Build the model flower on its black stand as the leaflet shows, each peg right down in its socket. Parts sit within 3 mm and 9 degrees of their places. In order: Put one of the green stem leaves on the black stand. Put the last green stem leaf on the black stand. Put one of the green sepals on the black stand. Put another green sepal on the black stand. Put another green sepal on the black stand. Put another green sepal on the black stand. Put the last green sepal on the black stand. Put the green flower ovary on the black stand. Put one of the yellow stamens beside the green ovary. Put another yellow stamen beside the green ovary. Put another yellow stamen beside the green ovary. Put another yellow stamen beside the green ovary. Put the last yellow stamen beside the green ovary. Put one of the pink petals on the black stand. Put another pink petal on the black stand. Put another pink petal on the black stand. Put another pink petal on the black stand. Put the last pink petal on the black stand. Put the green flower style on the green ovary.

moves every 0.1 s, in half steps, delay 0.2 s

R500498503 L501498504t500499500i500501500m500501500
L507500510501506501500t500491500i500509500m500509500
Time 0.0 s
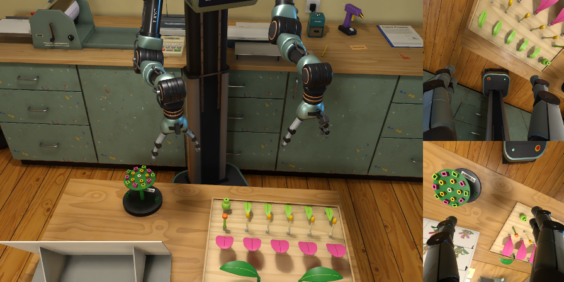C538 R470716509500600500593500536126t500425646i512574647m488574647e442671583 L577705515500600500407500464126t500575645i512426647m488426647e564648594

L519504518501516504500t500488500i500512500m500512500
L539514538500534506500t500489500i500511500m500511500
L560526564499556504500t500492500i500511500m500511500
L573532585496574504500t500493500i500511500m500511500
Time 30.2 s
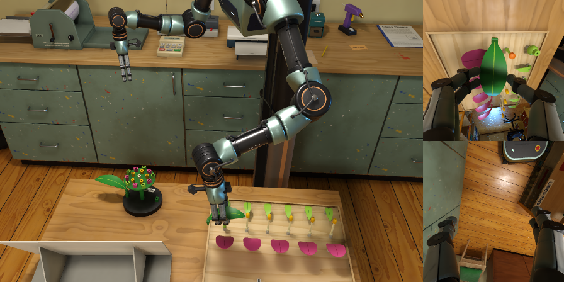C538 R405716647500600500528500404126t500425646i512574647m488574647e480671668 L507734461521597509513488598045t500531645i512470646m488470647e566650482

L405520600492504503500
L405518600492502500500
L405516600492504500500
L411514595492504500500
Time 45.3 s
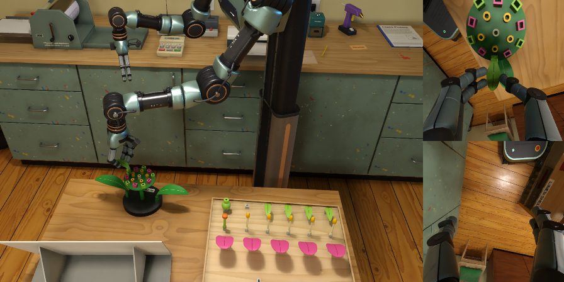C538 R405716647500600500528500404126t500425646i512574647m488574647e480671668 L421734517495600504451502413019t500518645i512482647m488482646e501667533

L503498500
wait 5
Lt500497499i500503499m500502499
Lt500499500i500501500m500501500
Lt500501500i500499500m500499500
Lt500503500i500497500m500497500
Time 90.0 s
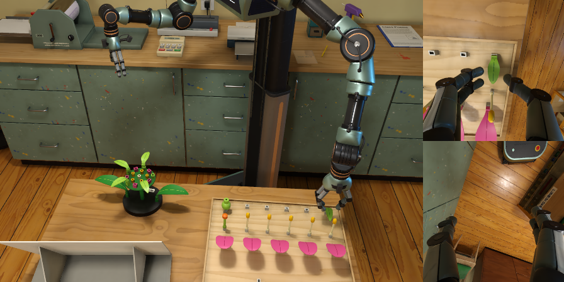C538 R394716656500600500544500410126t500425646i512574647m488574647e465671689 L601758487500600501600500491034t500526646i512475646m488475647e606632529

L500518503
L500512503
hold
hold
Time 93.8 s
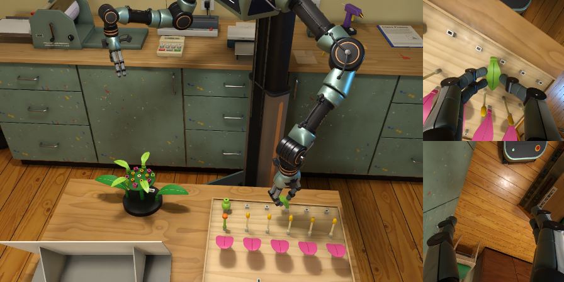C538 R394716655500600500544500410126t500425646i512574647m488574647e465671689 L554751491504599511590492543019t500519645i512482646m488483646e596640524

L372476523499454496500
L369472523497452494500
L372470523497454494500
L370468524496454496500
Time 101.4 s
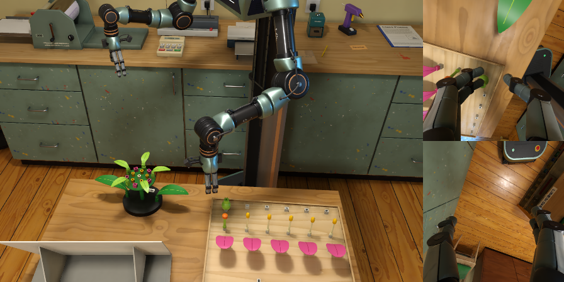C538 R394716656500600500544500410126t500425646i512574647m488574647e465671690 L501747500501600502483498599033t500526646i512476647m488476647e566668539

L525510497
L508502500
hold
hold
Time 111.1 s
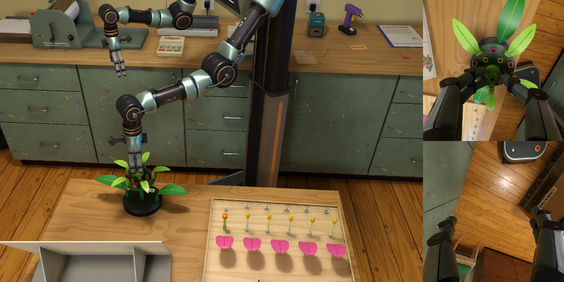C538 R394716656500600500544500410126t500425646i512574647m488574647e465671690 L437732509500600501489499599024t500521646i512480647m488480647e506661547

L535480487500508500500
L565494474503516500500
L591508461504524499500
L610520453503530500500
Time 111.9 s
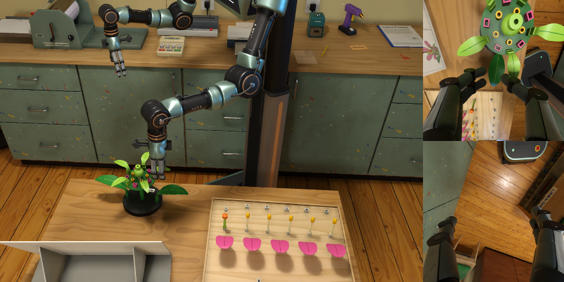C538 R394716656500600500544500410126t500425646i512574647m488574647e465671690 L461731499500600503512497599024t500521646i512480647m488480647e528668540

L618526459499530501500
L621526462500530500500
L622526460500528500500
L622524460497528500500
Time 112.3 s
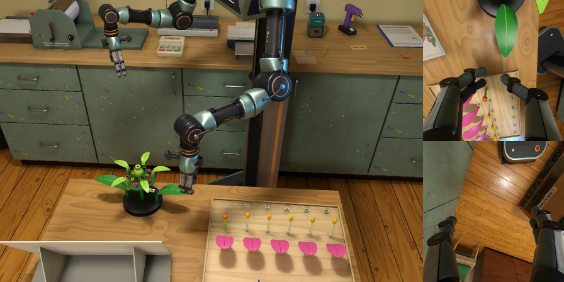C538 R394716656500600500544500410126t500425646i512574647m488574647e465671690 L486737489499600502533498594024t500521646i512480647m488480647e551667533

L622522460497530500500
L613520464497528500500
L608520466497526500500
L585514476499520501500
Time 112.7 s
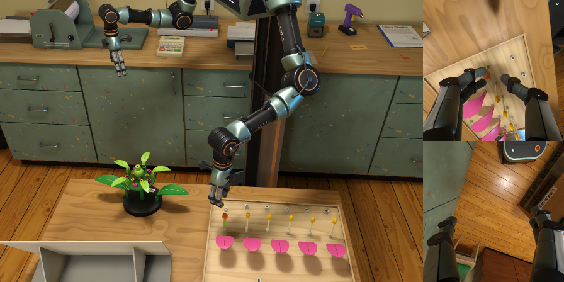C538 R394716656500600500544500410126t500425646i512574647m488574647e465671690 L514743479500600501555499584024t500521646i512480647m488480647e575657525

L556508485500514500500
L528504494
L511500500499502499500
hold
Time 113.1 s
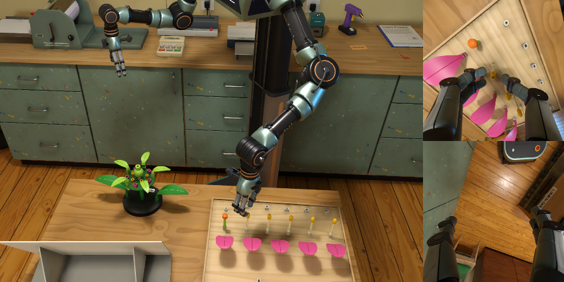C538 R394716656500600500544500410126t500425646i512574647m488574647e465671690 L530746474500600501566500576024t500521646i512480647m488480647e581651523

hold
hold
L501508501t500499500i500501500m500501500
L501520501t500495499i500504499m500504499
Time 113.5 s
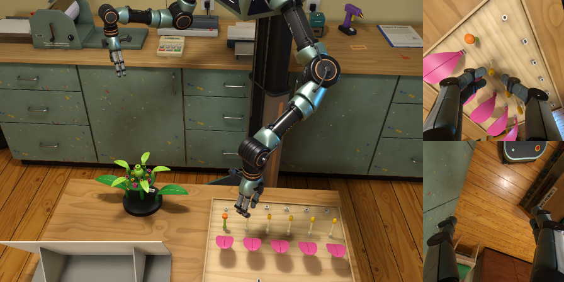C538 R394716656500600500544500410126t500425646i512574647m488574647e465671690 L530746474500600500566500575024t500521646i512480647m488480647e582651523

L501524501t500499500i500501500m500501500
L501524501i500501500m500501500
L501518501
L500510503
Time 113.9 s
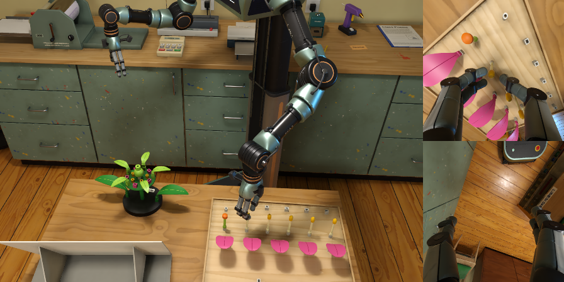C538 R394716656500600500544500410126t500425646i512574647m488574647e465671690 L530751474500600500566500575020t500519645i512481647m488482646e579654525

hold
hold
hold
Lt500495500i500505500m500505500
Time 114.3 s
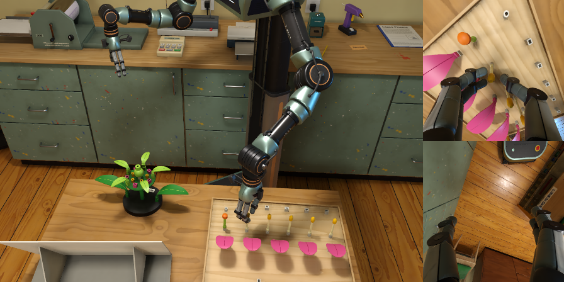C538 R394716656500600500544500410126t500425646i512574647m488574647e465671690 L530753474500600500566500575021t500520645i512481647m488482646e577656525

L501498501
Lt500495500i500505500m500505500
Lt500495500i500505500m500505500
Lt500495500i500505500m500505500
Lt500495500i500505500m500505500
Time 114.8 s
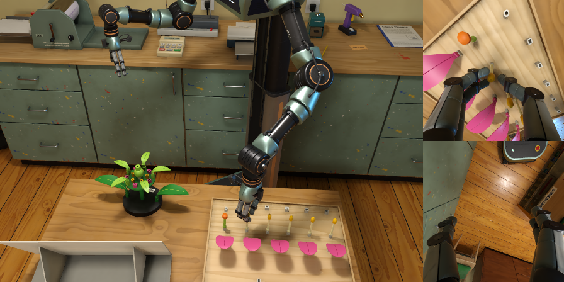C538 R394716656500600500544500410126t500425646i512574647m488574647e465671690 L530753474500600500566500575012t500515646i512486647m488486647e577656525

Lt500495500i500506500m500505500
Lt500500499i500501500m500505500
Lt500498499i500502499m500501499
Lt500495498i500504498m500503498
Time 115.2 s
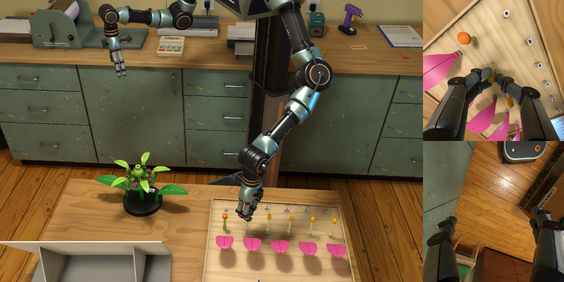C538 R394716656500600500544500410126t500425646i512574647m488574647e465671690 L530753474500600500566500575003t500510646i512490648m488491647e577656525

Lt500495498
Lm500502499
hold
hold
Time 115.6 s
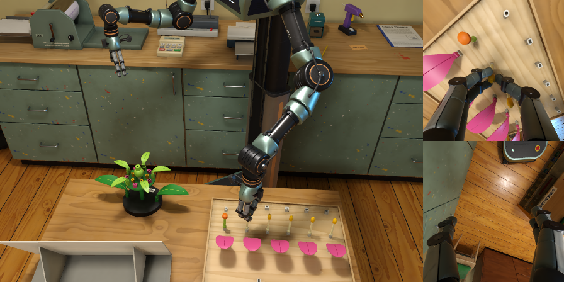C538 R394716656500600500544500410126t500425646i512574647m488574647e465671690 L530753474500600500566500575002t500510646i512491647m488492646e577656525

L501480501
L499464501
L487458510501506501500
L468460519503514500500
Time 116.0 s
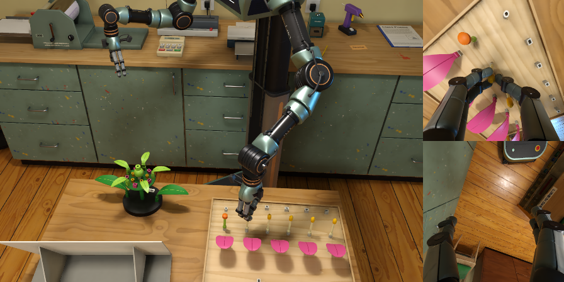C538 R394716656500600500544500410126t500425646i512574647m488574647e465671690 L530751474500600500566500575002t500510645i512491647m488491646e580653524

L437458533504526499500
L404450544506536500500
L385446550506542503500
L382446547506544503500
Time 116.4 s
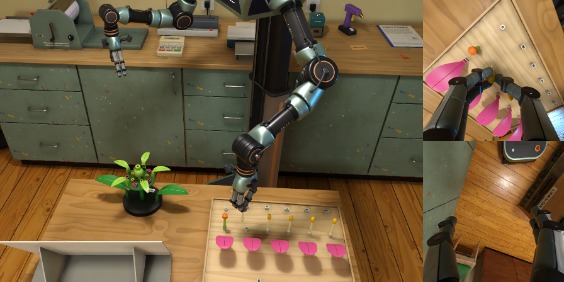C538 R394716656500600500544500410126t500425646i512574647m488574647e465671690 L523744478501600501573499569002t500510645i512491647m488491646e579653523

L382444547504544504500
L379442547504544504500
L383436545503544506500
L385432544500544506500
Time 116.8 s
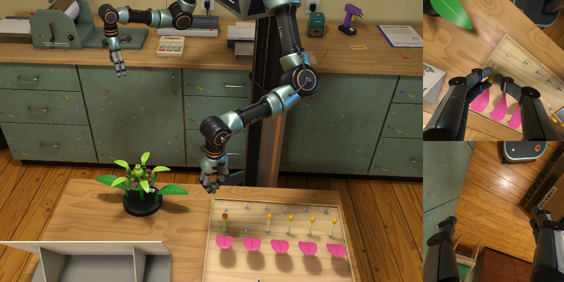C538 R394716656500600500544500410126t500425646i512574647m488574647e465671690 L496731489499600506592499539002t500510645i512491647m488491646e560663528

L386432545499544507500
L386438551500544506500
L386450560503542506500
L386466565504540507500
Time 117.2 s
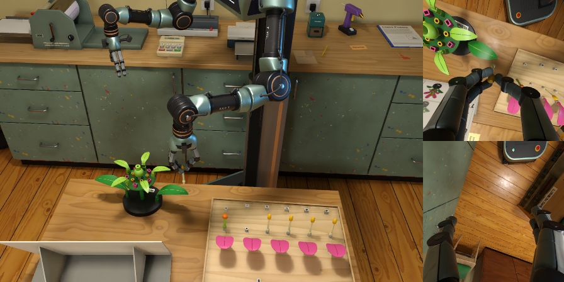C538 R394716656500600500544500410126t500425646i512574647m488574647e465671690 L471718498497600507600503508002t500510645i512491647m488491646e538667535

L382480564502544507500
L381492554496550504500
L401514527487548499500
L422530505482546496500
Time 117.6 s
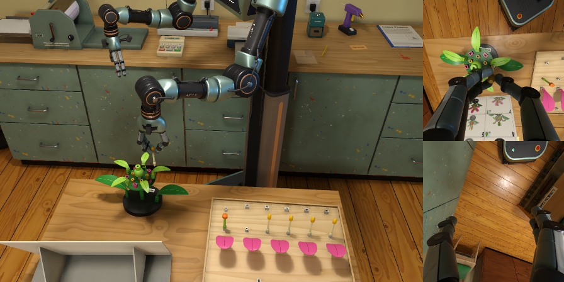C538 R394716656500600500544500410126t500425646i512574647m488574647e465671690 L446712510496599510597507476002t500510645i512491647m488491646e514664545

L459540494486530497500
L489536495492512500500t500496499
L504522496
L506508500499500501500
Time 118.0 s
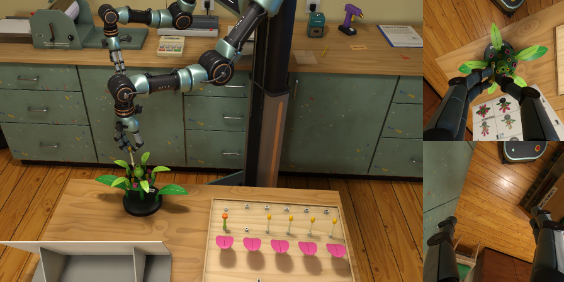C538 R394716656500600500544500410126t500425646i512574647m488574647e465671690 L432717512500600501587501451002t500510645i512491647m488491646e503659548

hold
hold
hold
hold
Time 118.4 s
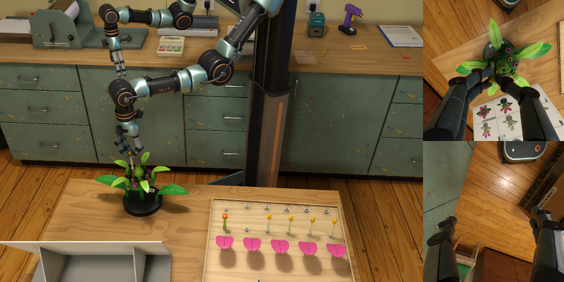C538 R394716656500600500544500410126t500425646i512574647m488574647e465671690 L432720512499600500587500450002t500510646i512491647m488491647e503659548

hold
hold
hold
hold
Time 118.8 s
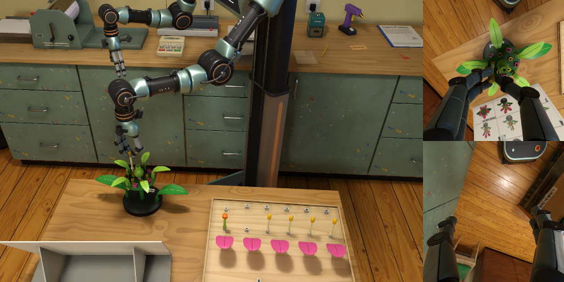C538 R394716656500600500544500410126t500425646i512574647m488574647e465671690 L432720512499600500587500450002t500510646i512491647m488491647e503659548

L504498499
hold
hold
hold
hold
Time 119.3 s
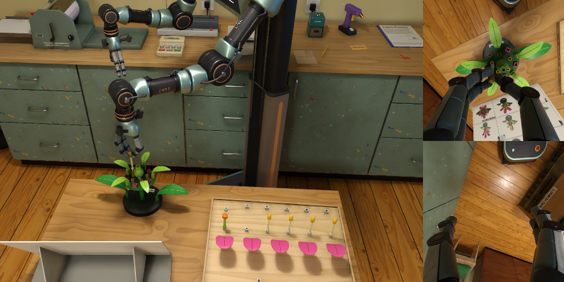C538 R394716656500600500544500410126t500425646i512574647m488574647e465671690 L432720511499600500587500451002t500510646i512491647m488491647e503659548

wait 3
L503500503501500501500
L503502503503500503500
L503504500
L503504497
L501506499
L501506499
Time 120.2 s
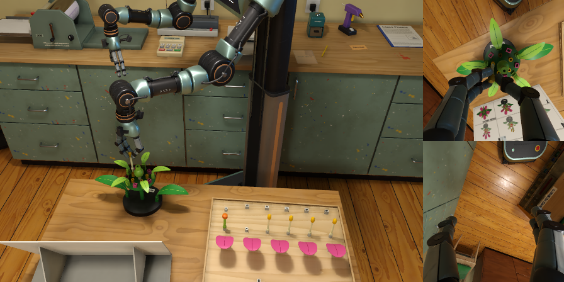C538 R394716656500600500544500410126t500425646i512574647m488574647e465671690 L432721511498600501587502451002t500510646i512491647m488491647e504659548

L501506499
L503506500
L503508500
L503508503
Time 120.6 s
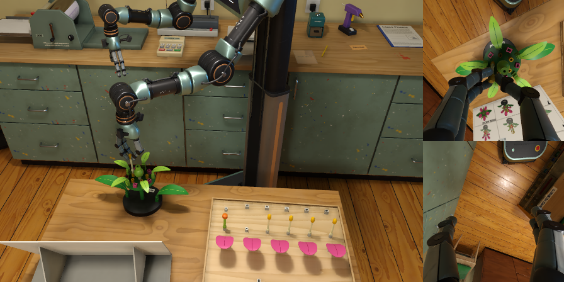C538 R394716656500600500544500410126t500425646i512574647m488574647e465671690 L432723511498600501587502451002t500510646i512491647m488491647e504659548

L501508501
L501506501
hold
hold
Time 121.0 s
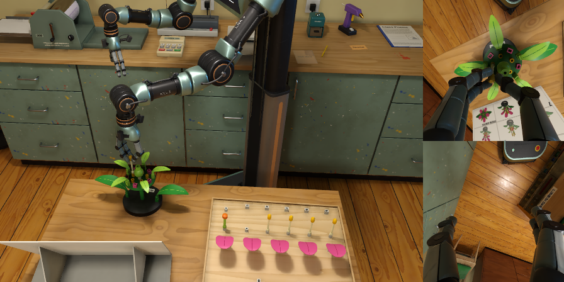C538 R394716656500600500544500410126t500425646i512574647m488574647e465671690 L432725511498600501587502451002t500510646i512491647m488491647e503659548

hold
Lt500500499i500500499m500500499
Lt500505500i500495500m500494500
Lt500509500i500491500m500491500
Lt500509500i500491500m500491500
L504498501i500493500m500492500
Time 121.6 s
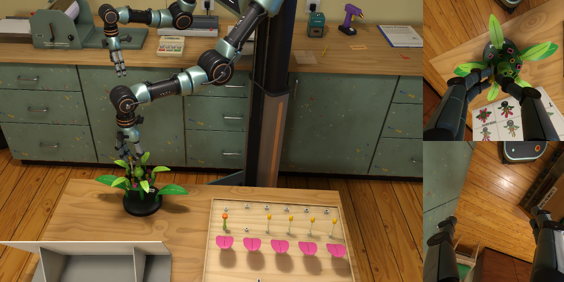C538 R394716656500600500544500410126t500425646i512574647m488574647e465671690 L432725511498600501587502451010t500514645i512487647m488487646e503659548

Lm500496500
Li500499500m500499500
L503494500i500501500
L503482500m500501500
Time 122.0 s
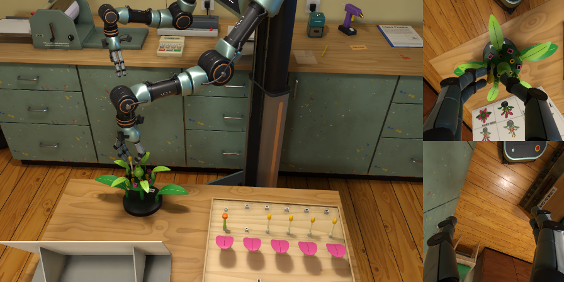C538 R394716656500600500544500410126t500425646i512574647m488574647e465671690 L432725511498600501587502451022t500520645i512480647m488480646e503659548

L504470499
L513464496500498500500
L527466490500494500500
L553482477503486500500
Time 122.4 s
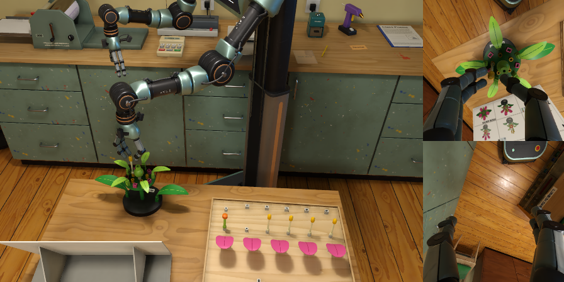C538 R394716656500600500544500410126t500425646i512574647m488574647e465671690 L432721511498600501587502451022t500520645i512482647m488481646e504659548

L582502465504478501500
L607522456504474501500
L618530453504472499500
L622534454504472499500
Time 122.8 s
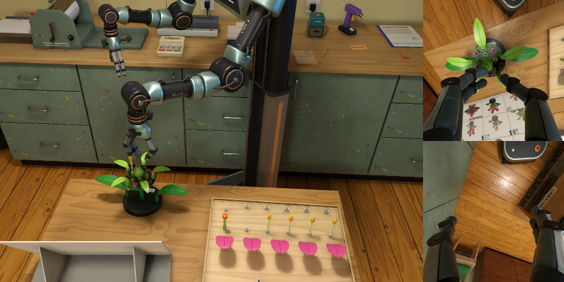C538 R394716656500600500544500410126t500425646i512574647m488574647e465671690 L447720504497600502593504463022t500520645i512482647m488481646e518666543

L621536459501472499500
L622538460501472499500
L622536460501470499500
L624532459500470497500
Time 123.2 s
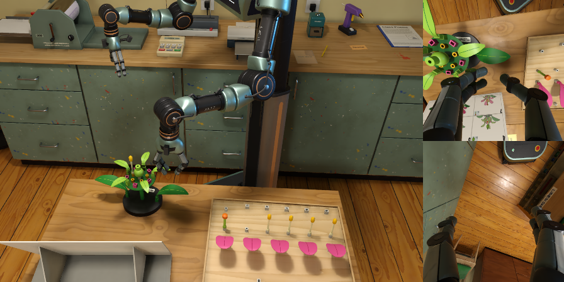C538 R394716656500600500544500410126t500425646i512574647m488574647e465671690 L473728495498600503599503483022t500520645i512482647m488481646e542668535

L624530461500472497500
L625528463500472497500
L625528463500472497500
L624528464499472499500
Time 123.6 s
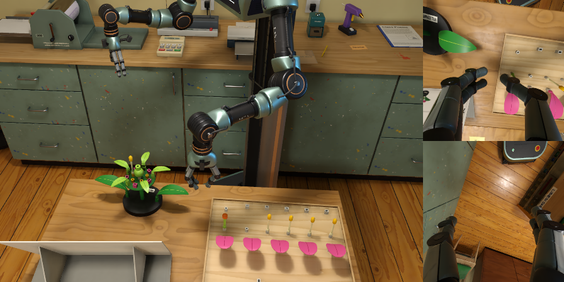C538 R394716656500600500544500410126t500425646i512574647m488574647e465671690 L495734488499600503600501502022t500520645i512482647m488481646e560664530

L624528464499470499500
L624524467500472497500
L624522467499472496500
L616522470497474497500
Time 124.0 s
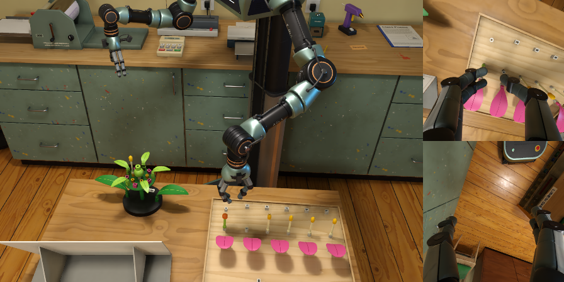C538 R394716656500600500544500410126t500425646i512574647m488574647e465671690 L521740480499600502597500523022t500520645i512482647m488481646e579653523

L601520473497478500500
L576516479496484501500
L546510487496490501500
L521504495
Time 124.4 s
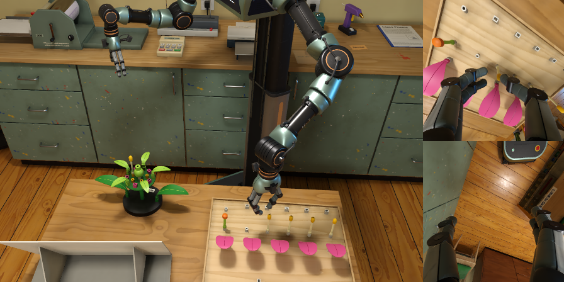C538 R394716656500600500544500410126t500425646i512574647m488574647e465671690 L546746473500600501591500541022t500520645i512482647m488481646e590640520

L506500500500498500500
hold
hold
hold
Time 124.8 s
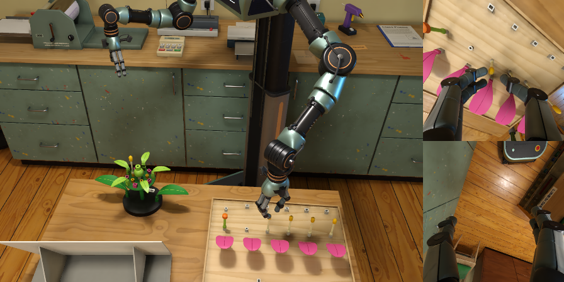C538 R394716656500600500544500410126t500425646i512574647m488574647e465671690 L548747472500600500590500543022t500520645i512482647m488481646e591640520

hold
hold
L499496504
hold
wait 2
